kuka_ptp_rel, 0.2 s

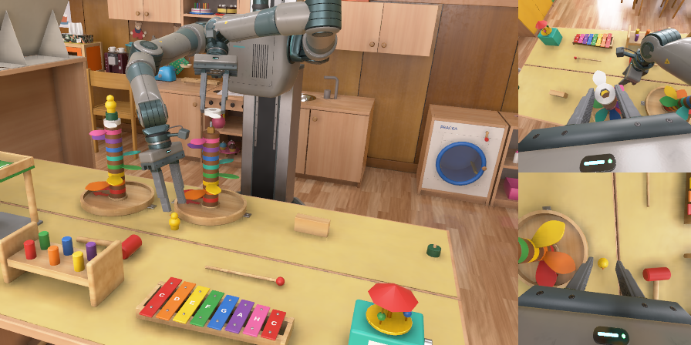R joints 86 0 -112 46 -66 60 -43, 756 65 83, 3 26 -97, 99 -10 0, 54. L joints 108 21 -101 123 70 -99 -57, 595 98 331, 57 25 -78, 40 -92 0, 49. Torso joints 522. Base. Camera 1710 724 639, -86 -36 -37, -40 91 4

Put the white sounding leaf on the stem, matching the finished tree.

R: PTP_REL {A1 0.02, A2 0.03, A3 0.01, A4 0.05, A5 0.00, A6 -0.01, A7 0.01}
L: PTP_REL {A1 -0.18, A2 -0.57, A3 -1.08, A4 -0.02, A5 -0.52, A6 0.66, A7 0.87}
L: GRIP(38.7)
